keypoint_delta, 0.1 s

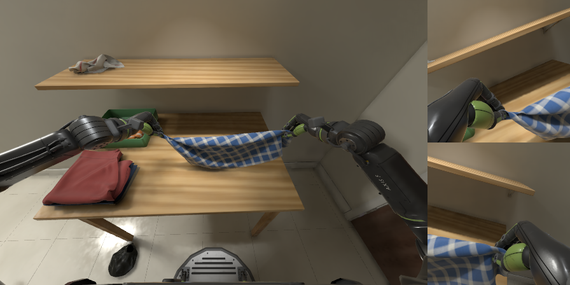R 270 368 405, -39 87 31, 14 -28 95, 0, tips 13 41 125, 20 53 126, 4 53 126, -12 47 121, -28 49 109. L -204 363 403, 35 89 28, 0 30 -95, 0, tips 15 -41 125, 17 -51 126, 4 -46 125, -13 -47 122, -27 -49 110. Base. Head 0 46. Camera 605, 0 72 70, 100 0 0

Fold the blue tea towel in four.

R501520484500502493500503493t505524490i500484494m500492496r500500500l500501500 L500516485500502493500503493t503476489i502514495m500506497r500499500l500499500 B500500500
